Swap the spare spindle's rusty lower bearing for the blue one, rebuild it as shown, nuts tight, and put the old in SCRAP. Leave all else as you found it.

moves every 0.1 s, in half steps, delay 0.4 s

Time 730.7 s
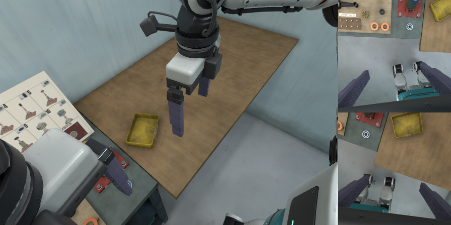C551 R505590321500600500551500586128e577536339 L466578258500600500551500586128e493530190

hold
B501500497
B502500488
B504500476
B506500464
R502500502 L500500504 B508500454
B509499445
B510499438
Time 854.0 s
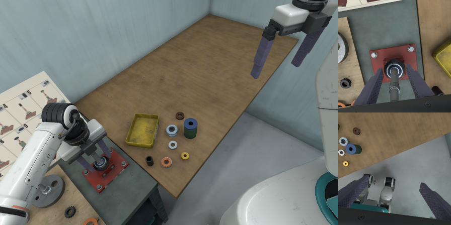C551 R569590358500600500595500531128e635536323 L428651317500600500567500574058e425585242

L500432502
L500412500
L500402500
L500406500e509462513
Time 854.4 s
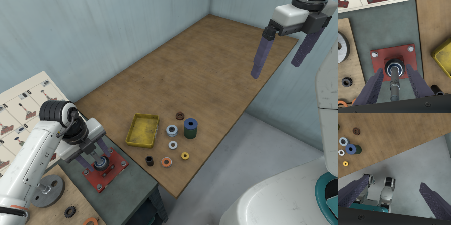C551 R569590358500600500595500531128e635536323 L428648317500600500567500574058e425584242

L500420500
L502436500
L508452501
L520464502498500500488
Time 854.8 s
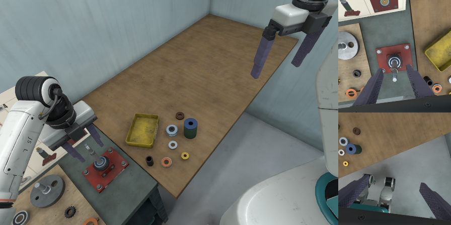C551 R569590358500600500595500531128e635536323 L428628318500600501567500574058e426580244

L541478504
L557488506
L567498507
L577512508
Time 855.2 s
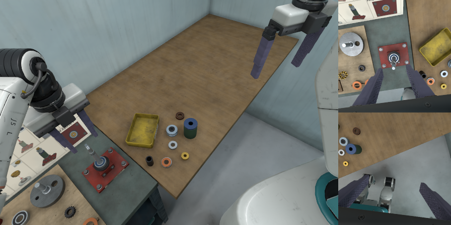C551 R569590358500600500595500531128e635536323 L430614318500600500567500574058e428573247

L587528509e505490513
L589542508e506492515
L583558507e502502520
L571574506e500508520
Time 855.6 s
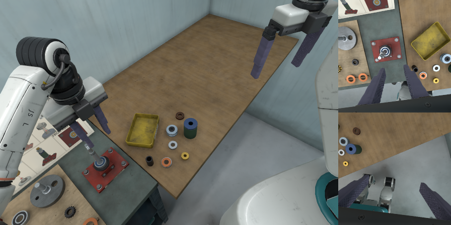C551 R569590358500600500595500531128e635536323 L442613319499600500567501574046e429571249

L557586506
L541592506
L526594503
L514582500502500498500
